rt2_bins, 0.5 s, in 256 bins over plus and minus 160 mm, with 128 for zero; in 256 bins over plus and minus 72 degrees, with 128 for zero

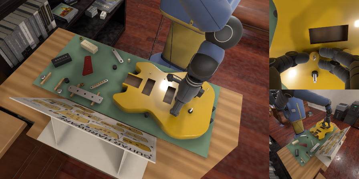R 747 242 62, 0 -1 -100, -100 -4 0, 19, tips 0 -22 159, 15 20 161, -15 19 161. Base. Camera 1154 244 716, -47 -24 -85, -56 82 8

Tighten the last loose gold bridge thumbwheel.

0 128 129 125 127 128 227 225 128 128 128 128 128 128 128 127 128 128 128 128
